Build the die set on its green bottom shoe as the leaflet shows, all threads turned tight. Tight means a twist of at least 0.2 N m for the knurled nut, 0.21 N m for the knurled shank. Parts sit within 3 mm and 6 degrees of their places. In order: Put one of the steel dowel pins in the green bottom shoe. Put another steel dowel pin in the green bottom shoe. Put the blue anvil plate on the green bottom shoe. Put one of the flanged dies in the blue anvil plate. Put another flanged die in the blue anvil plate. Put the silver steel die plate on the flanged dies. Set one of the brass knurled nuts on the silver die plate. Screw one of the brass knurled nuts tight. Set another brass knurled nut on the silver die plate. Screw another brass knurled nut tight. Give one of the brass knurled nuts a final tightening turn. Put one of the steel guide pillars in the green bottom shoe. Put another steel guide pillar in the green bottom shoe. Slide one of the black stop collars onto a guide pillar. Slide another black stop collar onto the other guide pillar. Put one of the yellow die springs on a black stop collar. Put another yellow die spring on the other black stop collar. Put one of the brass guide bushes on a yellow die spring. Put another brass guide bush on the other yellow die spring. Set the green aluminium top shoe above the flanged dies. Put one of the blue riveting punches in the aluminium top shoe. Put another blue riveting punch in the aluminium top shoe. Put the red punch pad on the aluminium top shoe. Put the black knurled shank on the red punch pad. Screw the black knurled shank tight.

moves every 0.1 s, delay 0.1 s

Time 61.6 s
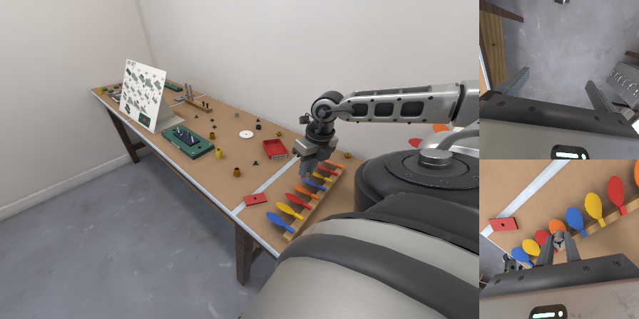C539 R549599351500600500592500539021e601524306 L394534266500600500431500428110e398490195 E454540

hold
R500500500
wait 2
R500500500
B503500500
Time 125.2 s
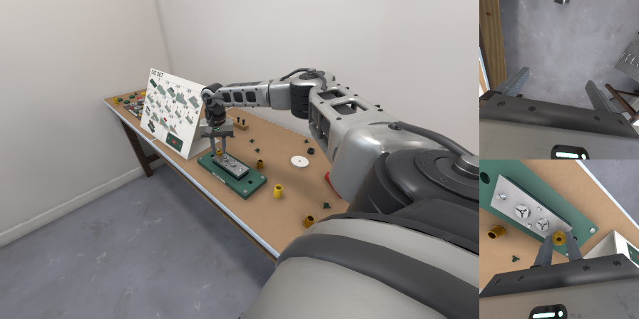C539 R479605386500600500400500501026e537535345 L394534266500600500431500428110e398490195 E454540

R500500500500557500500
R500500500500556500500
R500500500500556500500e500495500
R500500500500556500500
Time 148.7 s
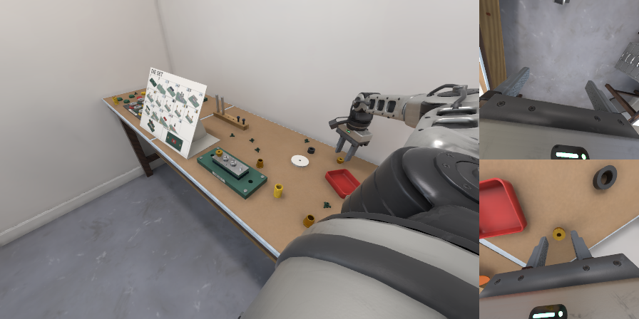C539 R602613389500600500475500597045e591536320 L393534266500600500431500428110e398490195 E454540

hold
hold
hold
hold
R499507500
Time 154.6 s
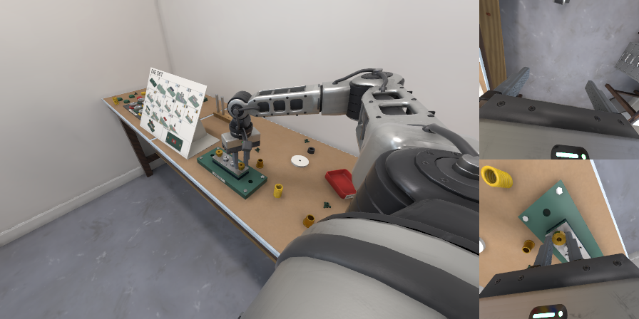C539 R500604365500600500405500470026e565534339 L394534266500600500431500428110e398490195 E454540

R500501500500557500500
R500501500500556500500
R500501500500556500500
R500501500500557500500
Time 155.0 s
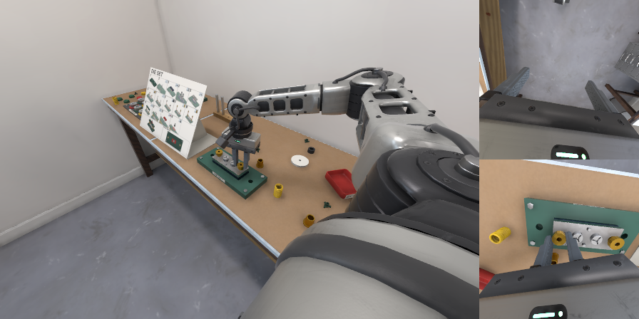C539 R500604365500600500420500560026e565534339 L393533266500600500431500428110e398490195 E454540

R500501500501557500500e500497501
R500501500500556500500
R500501499500556500500
R500501499500557500500
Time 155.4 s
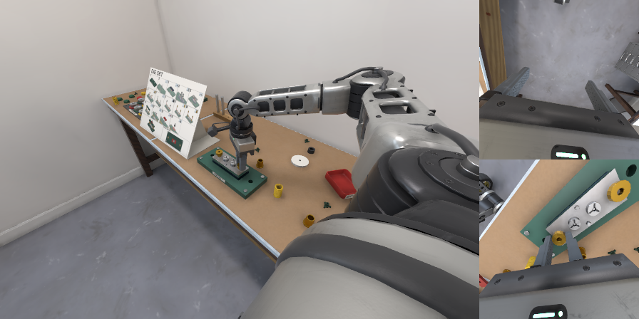C539 R500604365500600500480500598026e565533339 L394533266500600500431500428110e398490195 E454540

R500501499500557500500
R500501499500556500500
R500501499500556500500
R500501499500556500500
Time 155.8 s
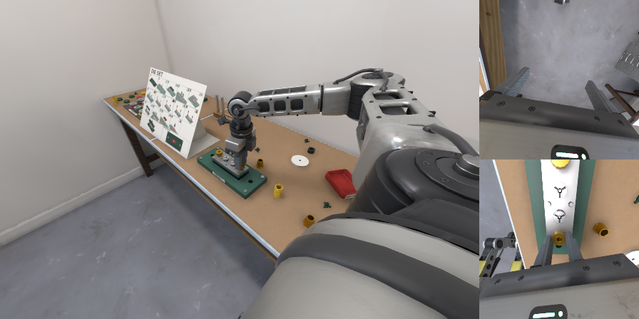C539 R500604365500600500560500580026e566534339 L394533266500600500431500428110e398490195 E454540

R500501499500556500500e500497501
R500501499500557500500
R500501499500557500500
R500501499500556500500
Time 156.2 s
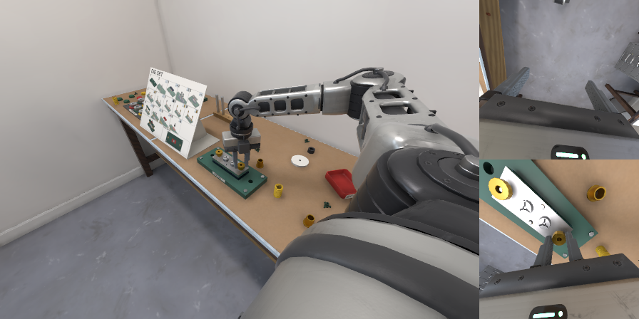C539 R500604365500600500600500509026e566534339 L393533266500600500431500428110e398490195 E454540

R500501499499556500500
R500501499499556500500
R500501499500556500500
R500501499500557500500e499498501
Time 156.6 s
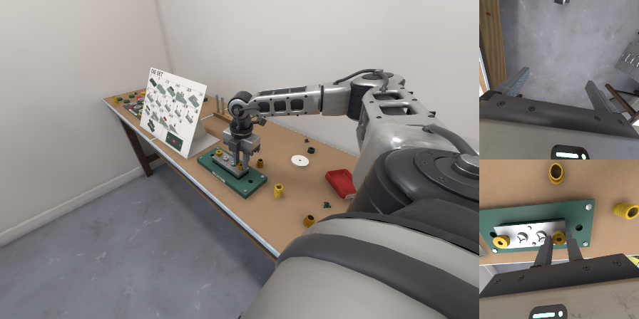C539 R500604365500600500566500425026e566535339 L393533266500600500431500428110e398490195 E454540

R500501499500553500500
R500501499500533500500
R500501499500512500500
hold
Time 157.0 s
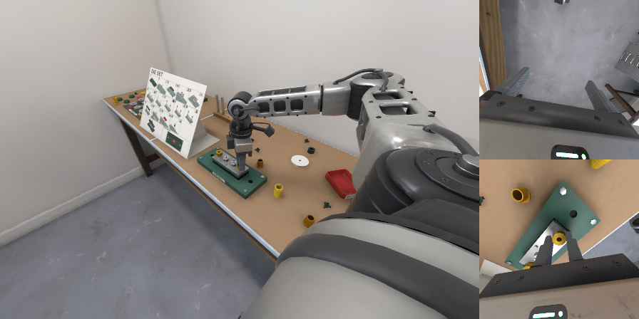C539 R500605365500600500513500401026e566534339 L394534266500600500431500428110e398490195 E454540

hold
R500500500500500500500
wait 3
R500500500500498500510
R500501499500492500500
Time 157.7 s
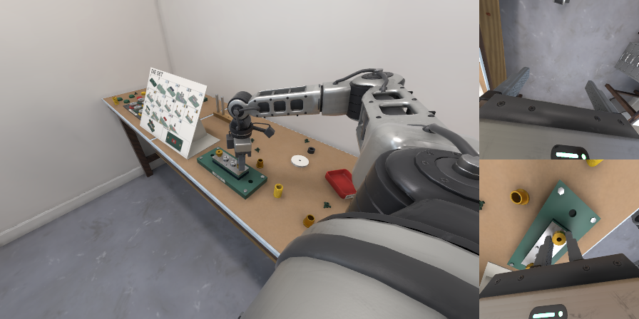C539 R500605365500600500511500401026e566534339 L393534266500600500431500428110e398490195 E454540

R500501499500474500500
R500500500500455500500
R500500501500446500500
R500500501500444500500
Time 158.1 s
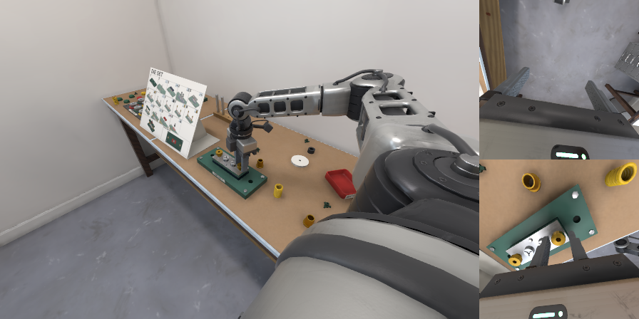C539 R500605365500600500555500416036e566534339 L393534266500600500431500428110e398490195 E454540

R500500500500444500500
R500500500500444500500e499498501
R500500500500443500500
R499499500500443500500
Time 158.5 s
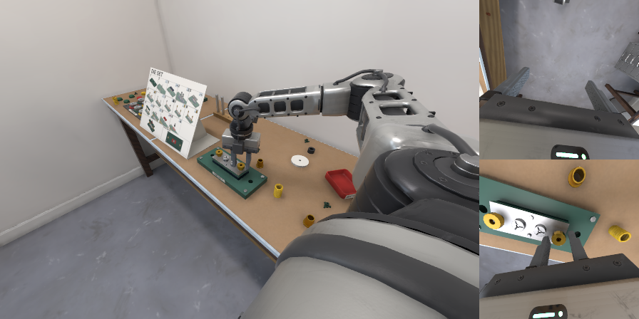C539 R500605365500600500599500484036e566534339 L393533266500600500431500428110e398490195 E454540

R500500500500444500500
R500500500500444500500
R500500500500444500500
R500500500500443500500e499497501
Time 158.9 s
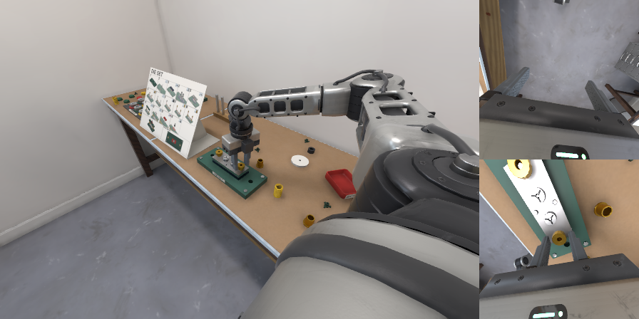C539 R500605365500600500571500571036e566535339 L393533266500600500431500428110e398490195 E454540

R500500500500443500500
R500500500500444500500
R501500500500444500500
R500500500500444500500
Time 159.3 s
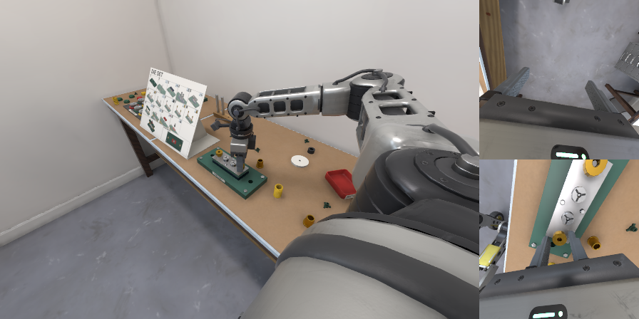C539 R500605365500600500495500600036e566534339 L394534266500600500431500428110e398490195 E454540

R500500500500444500500
R500500500500443500500
R500500500500443500500e500496501
R500500500500444500500
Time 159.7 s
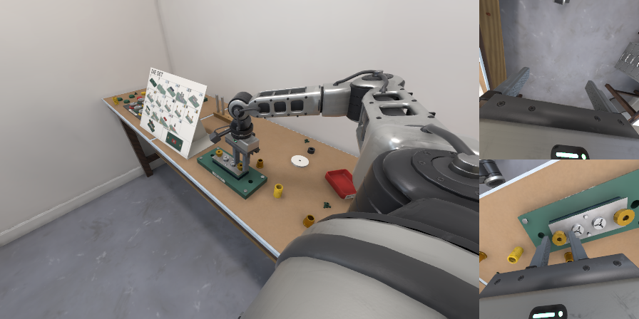C539 R500605365500600500429500571036e566535339 L394534266500600500431500428110e398490195 E454540

R500499500500444500500
R500500500500444499500
R500500500500444500500
R500500500500444500500
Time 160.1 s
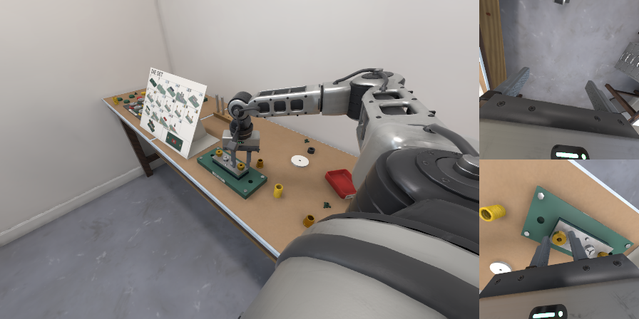C539 R500605365500600500400500495036e566534339 L393534266500600500431500428110e398490195 E454540

R500500500500444500500
R500500500500447500500
R500500500500465500500
R500500500500485500464
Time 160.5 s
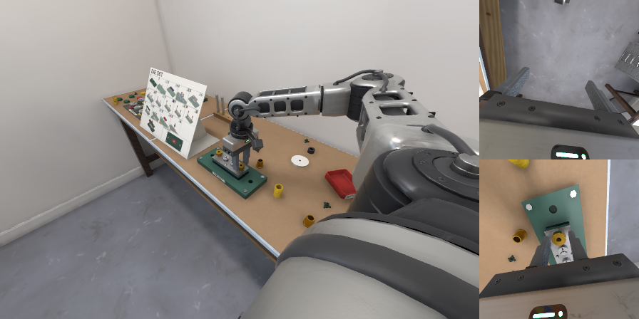C539 R500605365500600500432500426036e566535339 L393534266500600500431500428110e398490195 E454540

R500500500500499500500
R500500500500509500500e499497501
R500500500500528500500
R500500500500546500500
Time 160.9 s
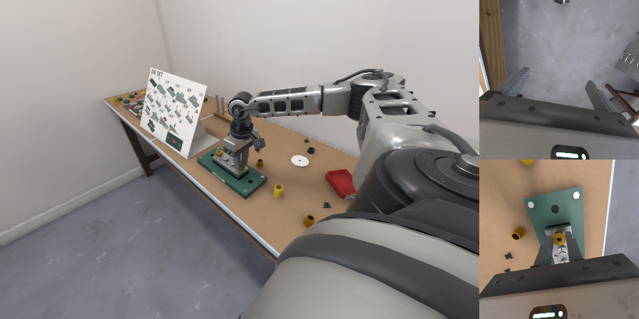C539 R500605365500600500429500429026e566534339 L394534266500600500431500428110e398490195 E454540

R500500500500555500500
R500500500500556500500
R500500500500556500500
R500500500500556500500e499498501
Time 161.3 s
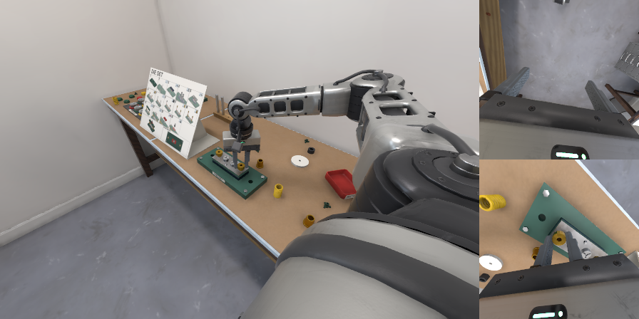C539 R500605365500600500400500501026e566535339 L394534266500600500431500428110e398490195 E454540

R500500500500557500500
R500500500500557500500
R500500500500556500500
R500500500500556500500
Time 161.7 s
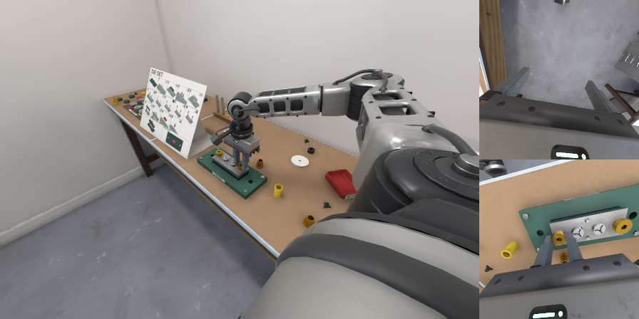C539 R500605365500600500442500582026e566535339 L394534266500600500431500428110e398490195 E454540

R500500500500557500500e500497501
R500500500500557500500
R500500499500556500500
R501500499500556500500
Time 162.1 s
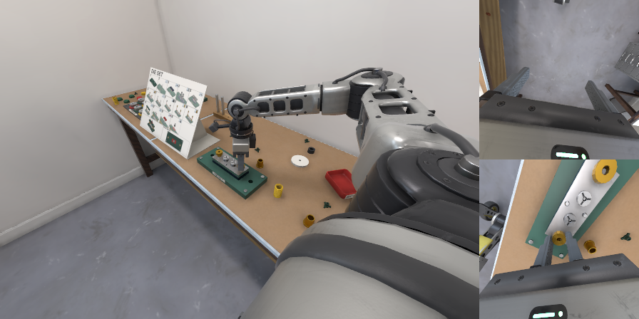C539 R500605365500600500522500598026e566534339 L393534266500600500431500428110e398490195 E454540

R501500499500556500500
R500500499500556500500
R500500499500557500500
R500500499500557500500e499498501
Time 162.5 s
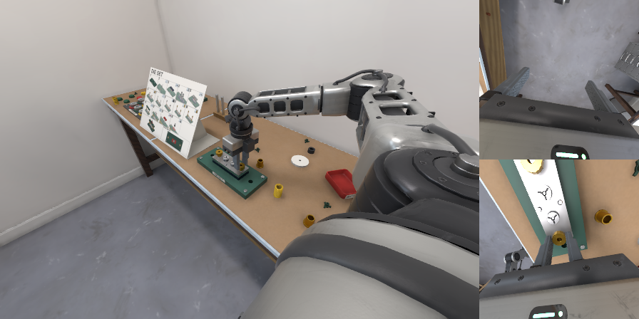C539 R500605365500600500581500558026e566534339 L393533266500600500431500428110e398490195 E454540

R500500499500556500500
R500500499500556500500
R500500499500556500500
R500500499500556500500
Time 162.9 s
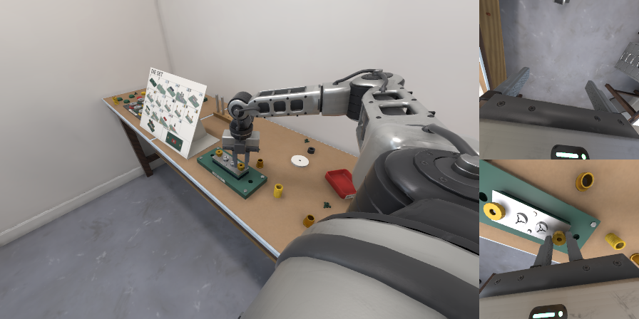C539 R500605365500600500598500478026e566534339 L394534266500600500431500428110e398490195 E454540

R500500499500557500500
R500500499500557500500e499498501
R500500499500556500500
R500500499500552500500
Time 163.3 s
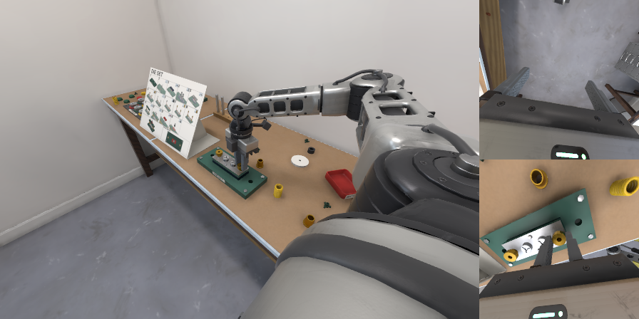C539 R500605365500600500549500413026e566534339 L394534266500600500431500428110e398490195 E454540

R500500499500533500500
R500500499500513500500
hold
hold
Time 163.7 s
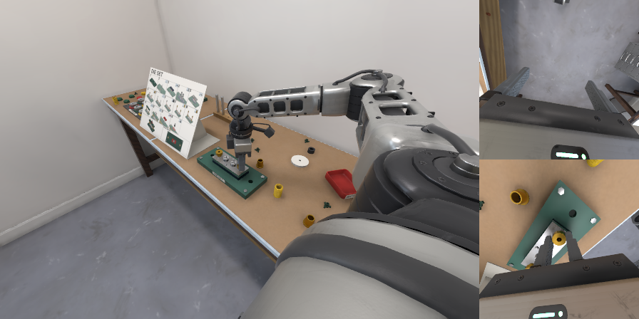C539 R500605365500600500511500401026e566535339 L393534266500600500431500428110e398490195 E454540

R500500499500498500510
R500500499500492500500
R500500500500473500500
R500500501500455500500
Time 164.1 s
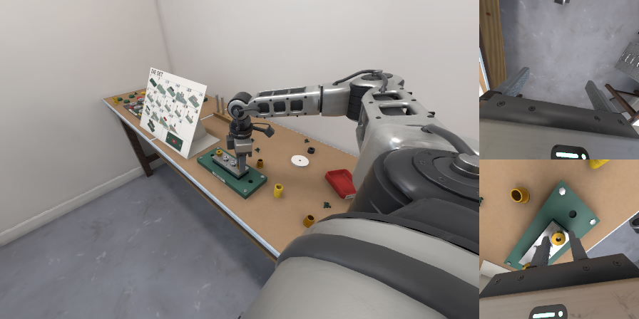C539 R500605365500600500528500404036e566535339 L393534266500600500431500428110e398490195 E454540

R500500500500446500500
R500500500500444500500e501498500
R500500500500444500500
R499500500500444500500
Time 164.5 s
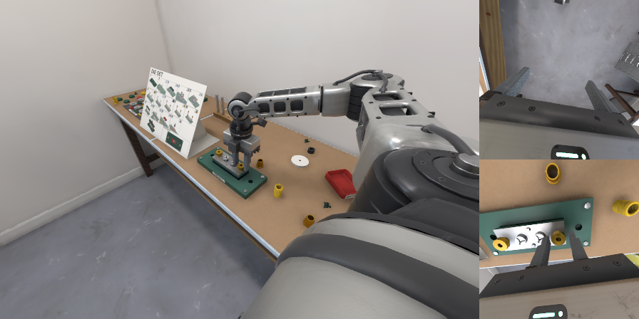C539 R500605365500600500589500454036e566534339 L393534266500600500431500428110e398490195 E454540

R500500500500443500500
R500500500500443500500
R500500500500444500500e500496501
R500500500500444500500
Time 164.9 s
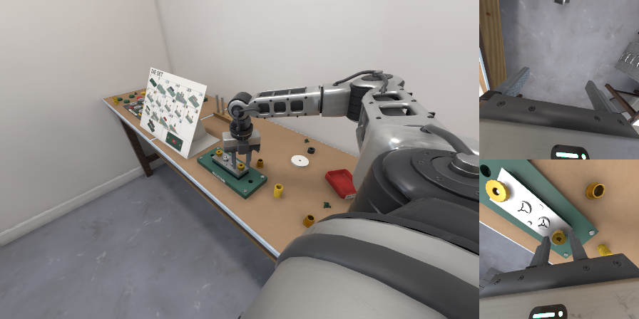C539 R500605365500600500597500526036e566535339 L394534266500600500431500428110e398490195 E454540

R500500500500444500500
R500500500499444500500
R500500500500443500500
R500500500500443500500
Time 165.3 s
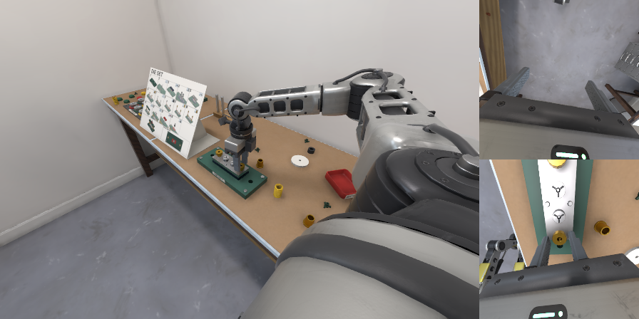C539 R500605365500600500536500593036e566534339 L393533266500600500431500428110e398490195 E454540

R500500500500444500500
R500500501500444500500
R500500500500444500500e499498501
R500500500500444500500
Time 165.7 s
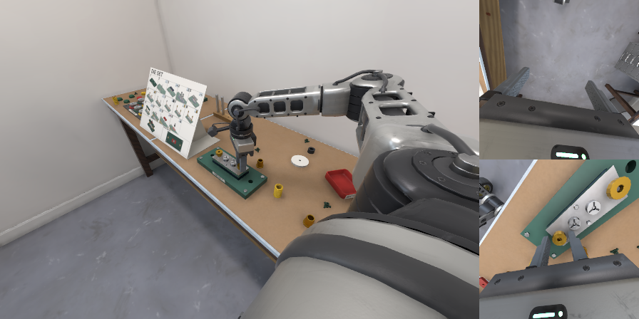C539 R500605365500600500464500593036e566535339 L393533266500600500431500428110e398490195 E454540

R500500500500443500500
R501500500500443500500
R500500500500444500500
R500500500500444500500e499497501
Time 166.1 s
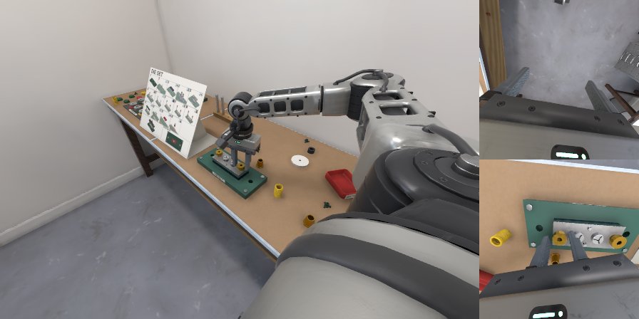C539 R500605365500600500407500536036e566534339 L393533266500600500431500428110e398490195 E454540

R500500500500444500500
R500500500500444500500
R500500500500444500500
R500500500500447500500
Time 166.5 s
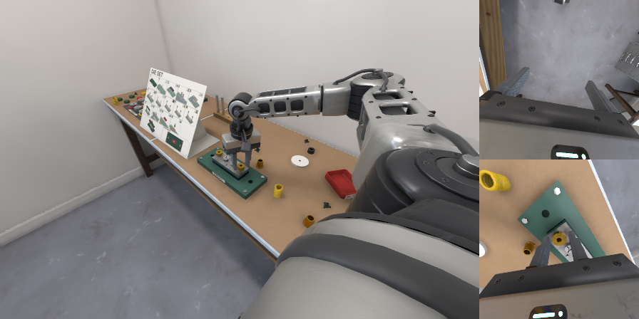C539 R500605365500600500411500455036e566534339 L394534266500600500431500428110e398490195 E454540

R500500500500465499500
R500500500500485499464
R500500500500499500500
R499500500500509501500
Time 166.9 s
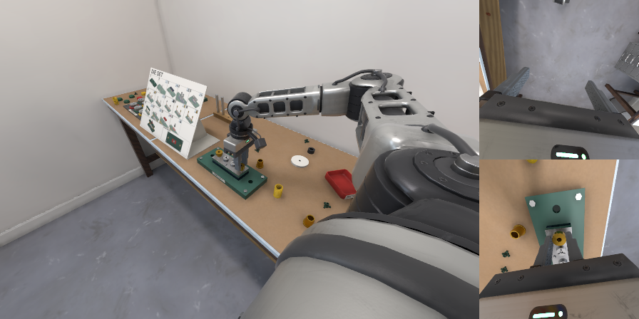C539 R500605365501600500437500422026e566534339 L393534266500600500431500428110e398490195 E454540

R500500500500528500500
R500500500500546500500
R500500500500555500500e500497501
R500500500500556500500
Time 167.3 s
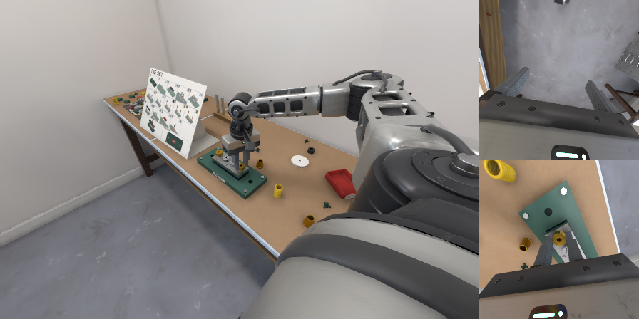C539 R500605365500600500408500461026e566535339 L393534266500600500431500428110e398490195 E454540

R500500500500556500500
R500500500500556500500
R500500500500557500500
R500500500500557500500
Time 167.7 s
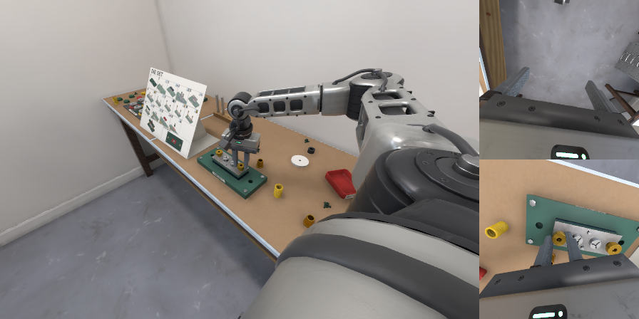C539 R500605365500600500409500542026e565534339 L393533266500600500431500428110e398490195 E454540

R500500500500556500500
R500500500500556500500e500496501
R501500500500557500500
R501500500500557500500
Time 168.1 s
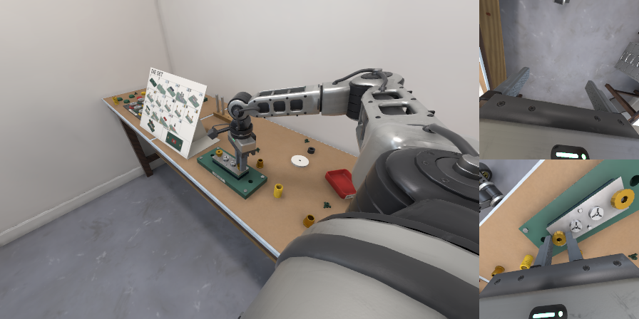C539 R500605365500600500470500595026e565534339 L394534266500600500431500428110e398490195 E454540

R501500500500556500500
R501500499500556499500
R501500499500557499500
R501500499500557500500
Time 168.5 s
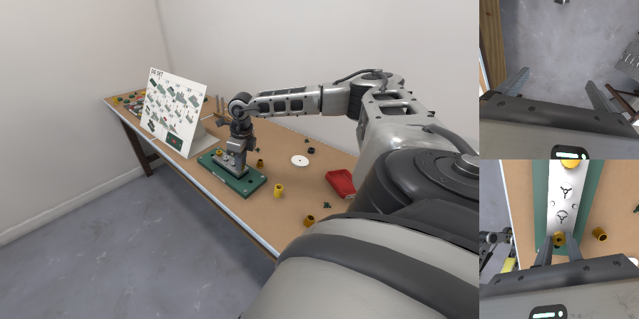C539 R500605365500600500551500586026e566534339 L394534266500600500431500428110e398490195 E454540

R501500499500556500500
R500500499500556499500e499498501
R500500499500556499500
R500500499500556500500
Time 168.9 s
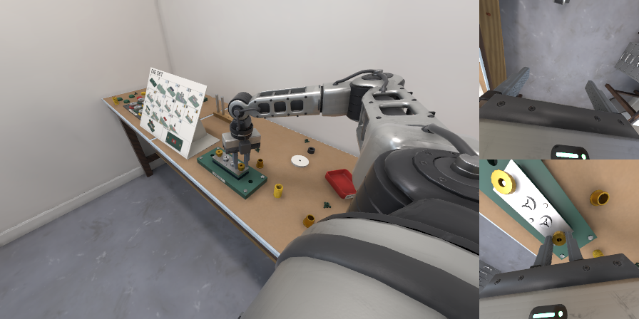C539 R500605365500600500598500519026e566534339 L393534266500600500431500428110e398490195 E454540

R500500499500556500500
R500500499499556500500
R500500499499557500500
R500500499500557500500e499498501
